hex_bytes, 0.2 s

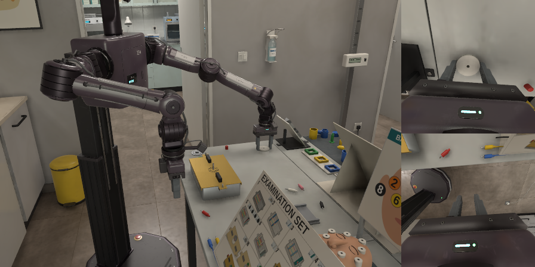R -92 546 868, 0 100 0, 22 0 -97, 28. L 304 695 1498, -1 100 0, -98 -1 -21, 55. Base. Camera 709, -1 38 93, 100 3 0

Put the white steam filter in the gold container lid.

802806804800800800BF48038176CD800800800877800800800
